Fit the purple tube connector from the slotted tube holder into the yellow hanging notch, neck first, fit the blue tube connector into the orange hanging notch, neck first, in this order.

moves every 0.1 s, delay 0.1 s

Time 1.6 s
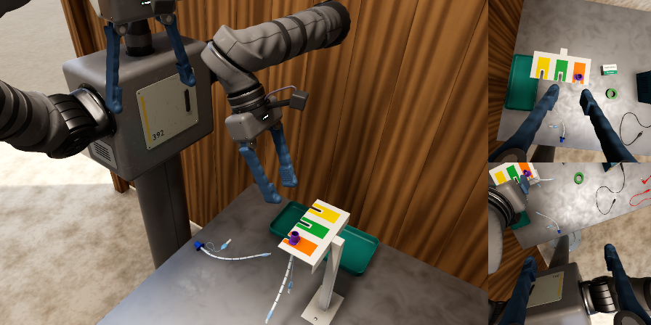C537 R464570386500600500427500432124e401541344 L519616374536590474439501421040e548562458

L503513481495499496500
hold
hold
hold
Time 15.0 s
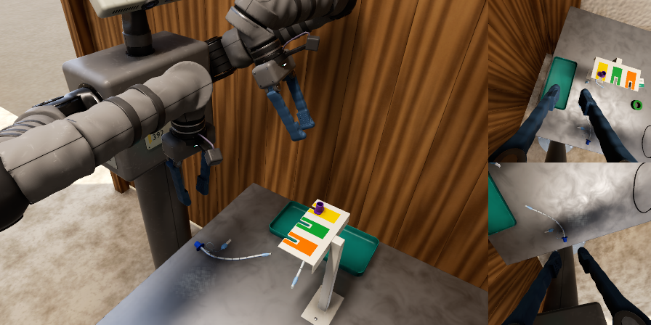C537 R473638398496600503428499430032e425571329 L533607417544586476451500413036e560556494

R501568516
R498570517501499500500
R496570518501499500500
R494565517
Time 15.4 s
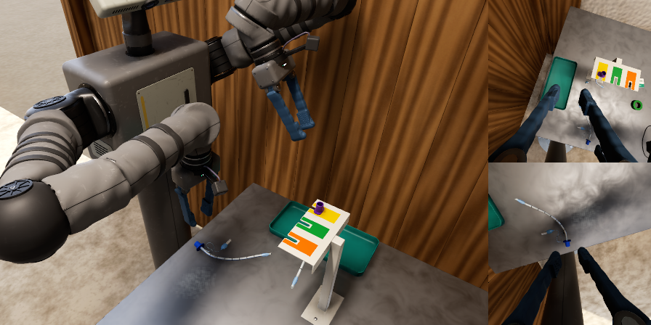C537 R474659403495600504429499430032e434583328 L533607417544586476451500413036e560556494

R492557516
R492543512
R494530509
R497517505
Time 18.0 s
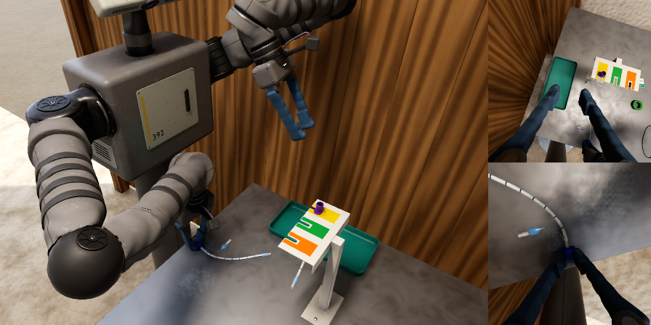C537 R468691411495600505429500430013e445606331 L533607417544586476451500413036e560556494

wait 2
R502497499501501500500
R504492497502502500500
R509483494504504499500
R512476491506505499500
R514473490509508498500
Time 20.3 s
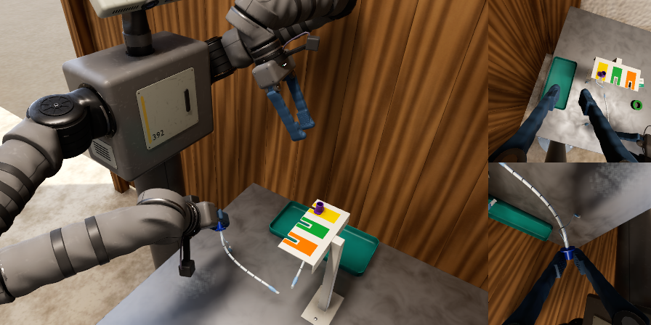C537 R487655398535568564408538510013e389610324 L533607417544586475451500413036e560556495

R515475489518517497500
R516476487519517496500
R517477486519517496500
R519478484519517496500
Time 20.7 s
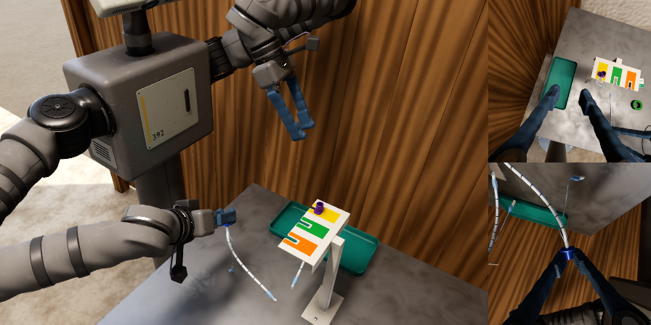C537 R492647394549554569413536534013e381611326 L533607417544586475451500413036e560556495

R520479483519517496500
R521480482518517496500
R523481481518517497500
R524482479518518497500
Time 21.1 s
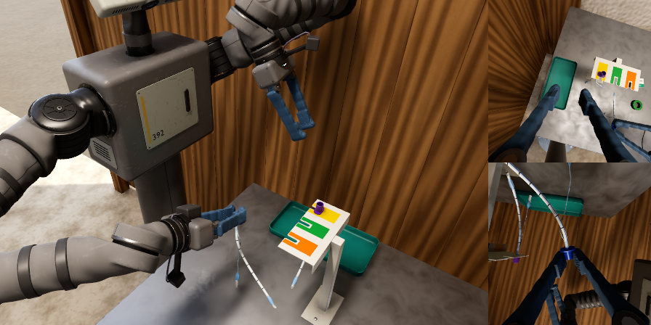C537 R498640389564537567423530556013e376612327 L533607417544586475451500413036e560556495

R526483478519518497500
R526484476519518496500
R527484475518517496500
R527485475518517496500
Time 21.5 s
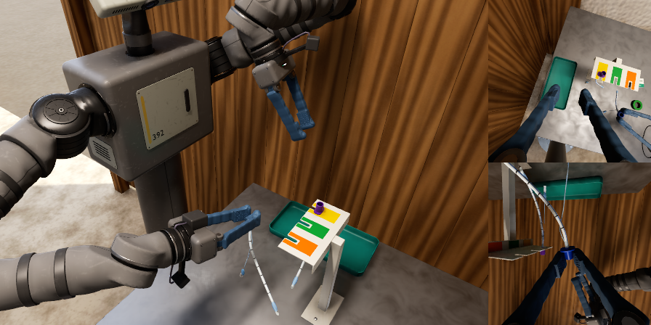C537 R507635382577522560437519575013e374615328 L533607417544586476451500413036e560556494

R526485476517516497500
R523488479515515497500
R519490482513512497500
R514493487509509498500
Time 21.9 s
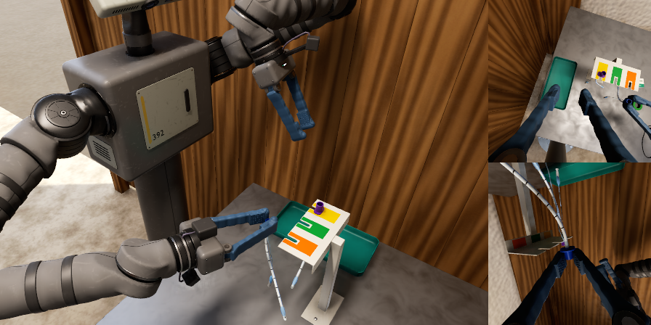C537 R515630374587509549451506587013e376620329 L533607417544586476451500413036e560556494

R510495491506506499500
R506496495503504499500
hold
hold
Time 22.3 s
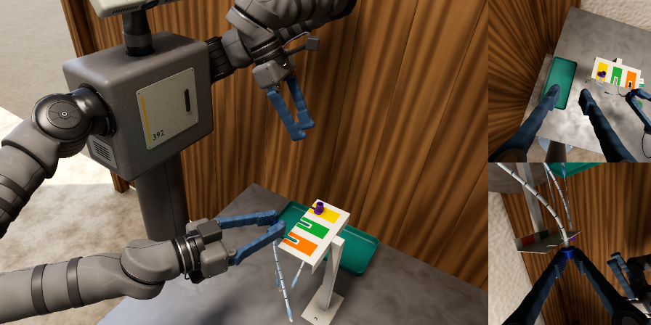C537 R518629371590504543457500590013e377623329 L534607417544586476451500413036e560556494

hold
hold
hold
hold
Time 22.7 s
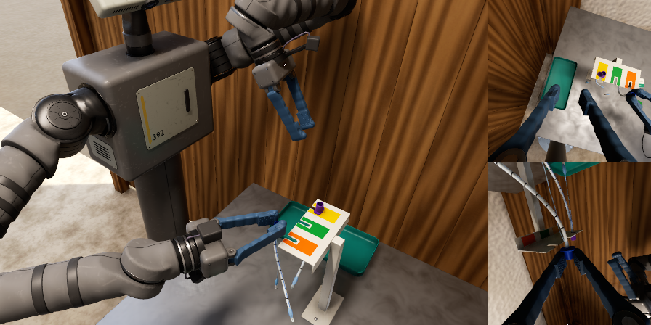C537 R518629371590504542458500591013e377623329 L533607417544586476451500413036e560556494

hold
hold
hold
hold
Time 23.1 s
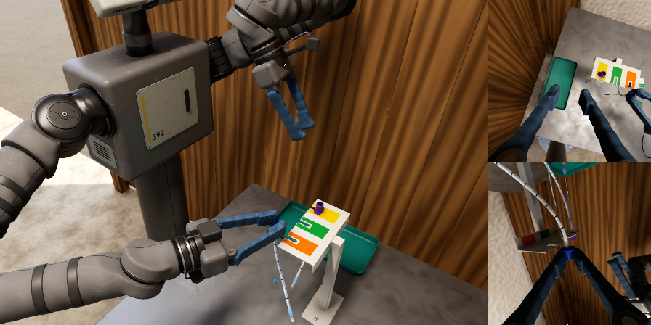C537 R518629371590504542457500591013e377623329 L533607417544586476451500413036e560556494

hold
hold
hold
hold
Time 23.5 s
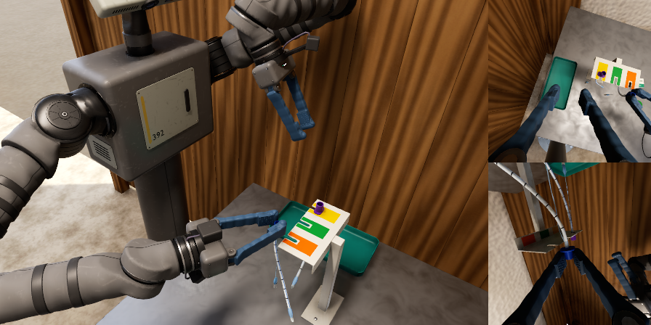C537 R518629371590504542457500591013e377623329 L533607417544586476451500413036e560556494

hold
hold
R502500499
R504500497500500501500
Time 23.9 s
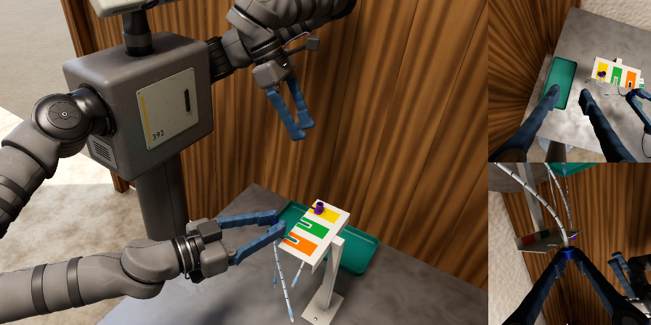C537 R518629371590504542457500591013e377623329 L533607417544586476451500413036e560556494

R507500495500500502500
R510499493499500502500
R510499492499500502500
R510499492
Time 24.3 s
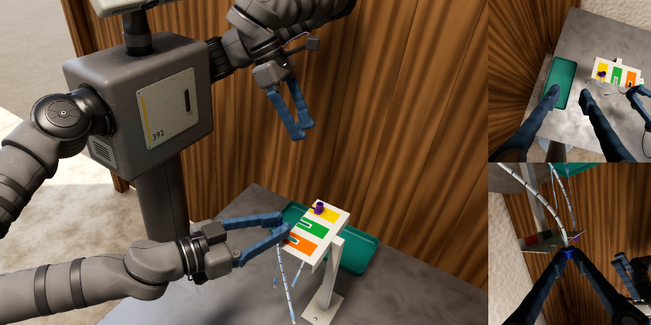C537 R520628370590506543457500590013e379622328 L533607417544586476451500413036e560556494

R509500493
R509500494
R509501494
R509501493
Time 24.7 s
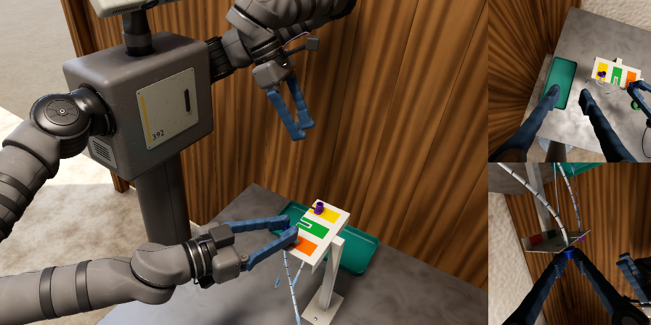C537 R523628367590507543457500590013e382621327 L534607417544586476451500413036e560556494

R507501494e507499498
R506502495e505500499
R503503497e503500499
hold
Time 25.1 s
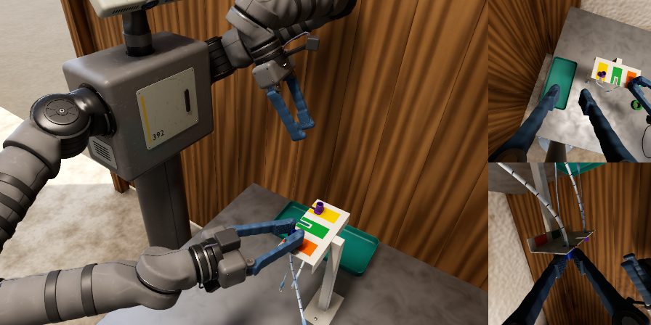C537 R526629366590507543457500590013e384621327 L533607417544586476451500413036e560556494

R500503500
hold
hold
hold
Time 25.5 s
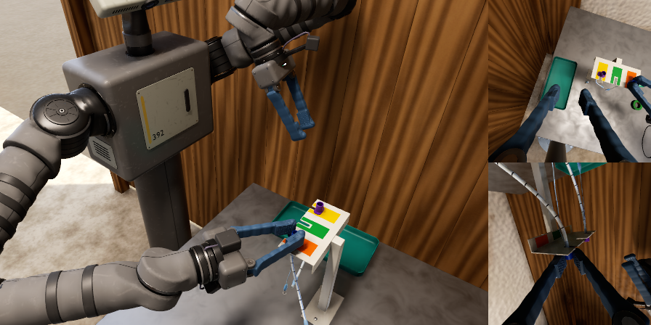C537 R526629365590506542457500591013e384622327 L533607417544586476451500413036e560556494

hold
hold
hold
hold
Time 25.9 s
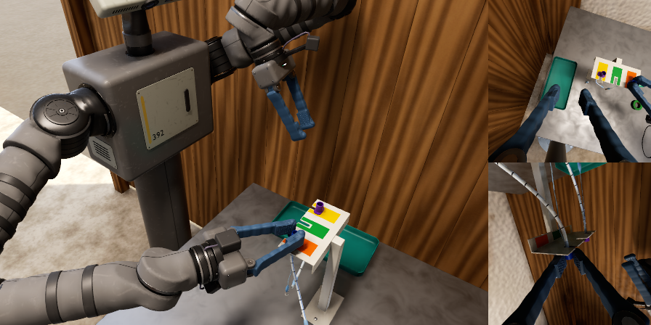C537 R526629365590506542458500591013e384622327 L533607417544586476451500413036e560556494

hold
hold
hold
hold
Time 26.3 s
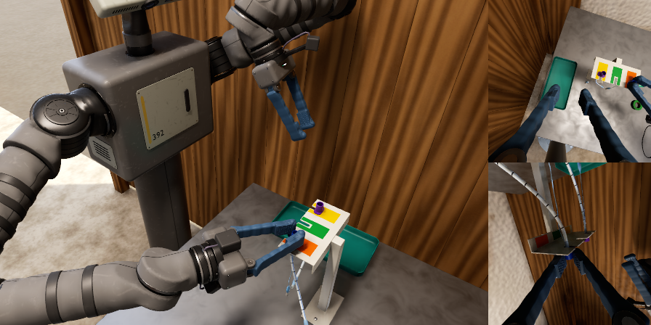C537 R526629365590506542458500591013e384622327 L533607417544586476451500413036e560556494

hold
R500500500500500500500
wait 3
R500500500500500500527
hold
hold
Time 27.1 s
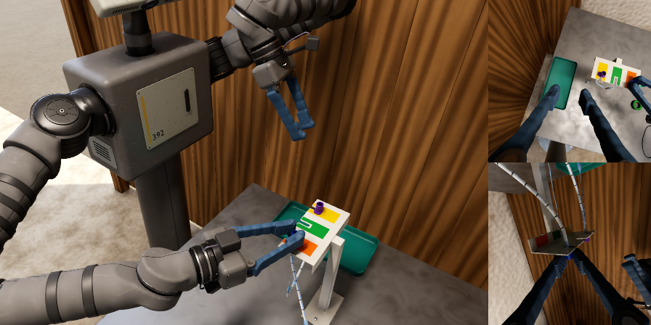C537 R526629365590506542458500591013e384622327 L533607417544586476451500413036e560556494

hold
hold
hold
hold
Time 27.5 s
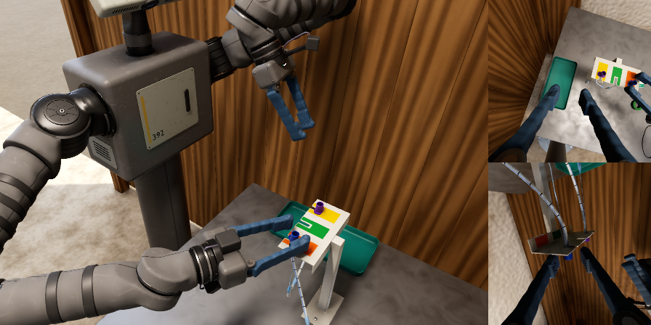C537 R526629365590506542458500591040e384622327 L533607417544586476451500413036e560556494

R499499499
R497497498
R492492496
R488486494500500500503
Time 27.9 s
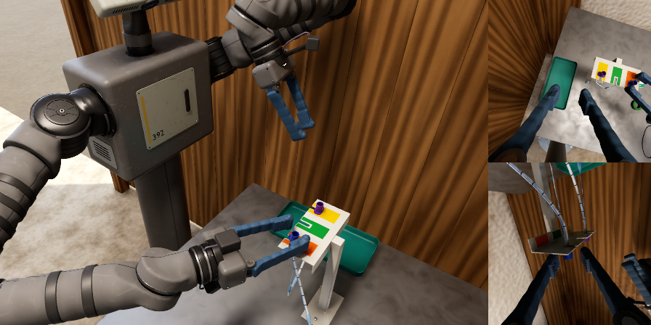C537 R526629365590506542458500591040e384622327 L534607417544586476451500413036e560556494

R482474492
R478464490500500500506
R477459489
R478459489
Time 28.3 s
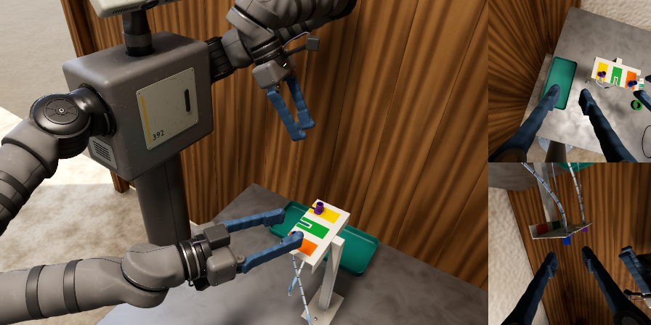C537 R521622363590506542458500591046e378617327 L534607417544586476451500413036e560556494

R482466492
R487475494
R493486497
R497493499
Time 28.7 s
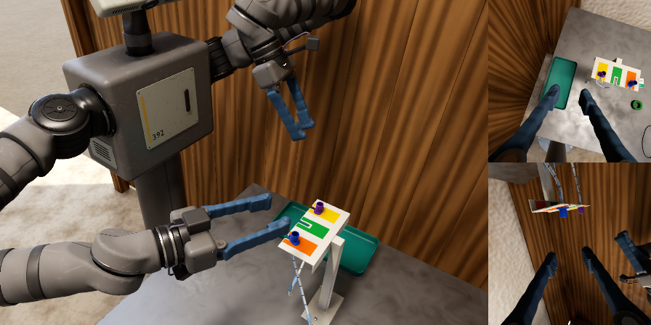C537 R514610360591506542458500591046e372610329 L533607417544586476451500413036e560556495

hold
hold
hold
hold
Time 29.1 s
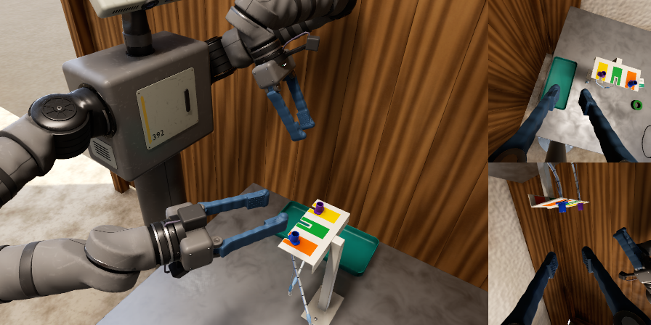C537 R514609360590506542458500591046e371609329 L533607417544586476451500413036e560556494

hold
hold
hold
hold
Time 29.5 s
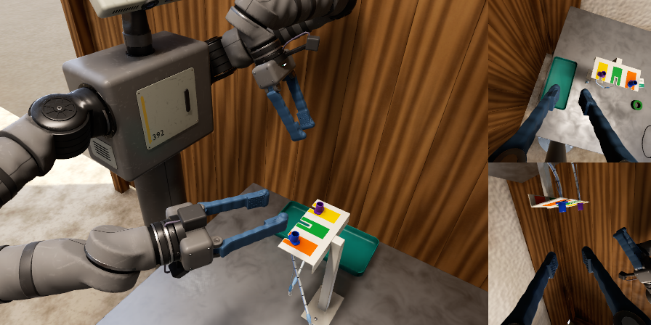C537 R514609360590506542458500591046e371609329 L533607417544586476451500413036e560556494

hold
hold
hold
hold
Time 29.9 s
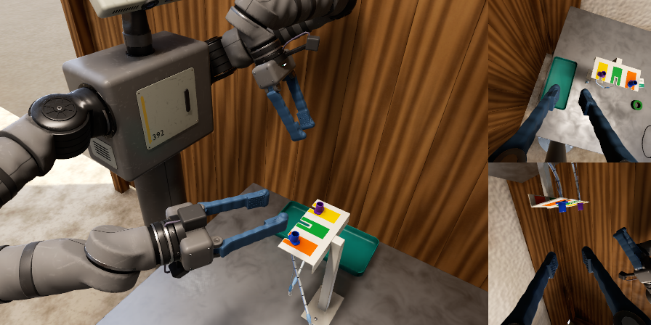C537 R514609360590506542458500591046e371609329 L533607417544586476451500413036e560556494

done
